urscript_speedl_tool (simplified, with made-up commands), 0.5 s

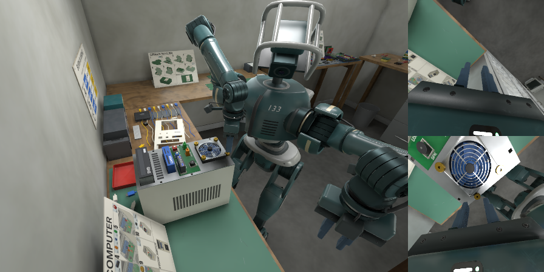R 101 465 559, 1 100 -1, 16 1 99, 34. L 286 433 213, 0 100 0, 78 0 -63, 27. Base. Camera 759, 1 60 80, 100 -2 0

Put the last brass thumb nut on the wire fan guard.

right: speedl(in_tool([0.000, 0.001, -0.008, 0.00, 0.00, 0.00]), a=5)
right: rq_move(177)
left: speedl(in_tool([0.000, 0.000, 0.000, 0.00, 0.00, 0.00]), a=5)
left: rq_move(193)
set_base([0.000, 0.000, 0.000])
